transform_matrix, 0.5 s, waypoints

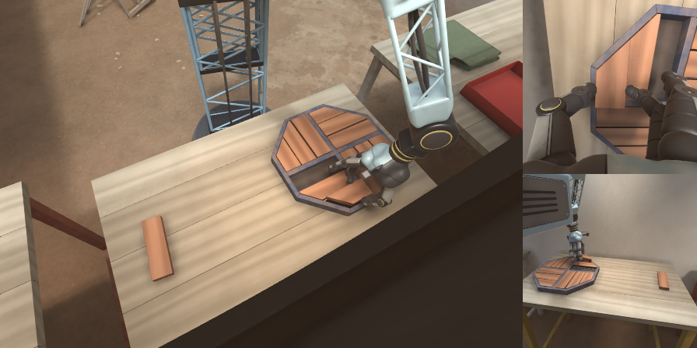R 718 255 880, 1 -24 -97, -97 -26 5, 49, tips 0 -35 175, 30 95 177, 0 37 178, -30 94 176. Base. Camera 983 -105 1586, -47 12 -88, 22 97 1
matrix: 0.261 -0.965 0.010 0.718 -0.937 -0.255 -0.240 0.255 0.234 0.053 -0.971 0.880; gripper: 0.049; thumb: 0.000 -0.035 0.175; index: 0.030 0.095 0.177; middle: 0.000 0.037 0.178; ring: -0.030 0.094 0.176
base: 0.000 0.000 0.000

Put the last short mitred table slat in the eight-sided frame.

matrix: 0.269 -0.963 0.012 0.716 -0.934 -0.263 -0.240 0.254 0.234 0.054 -0.971 0.871; gripper: 0.034; thumb: 0.000 -0.010 0.167; index: 0.030 0.094 0.177; middle: 0.000 -0.006 0.162
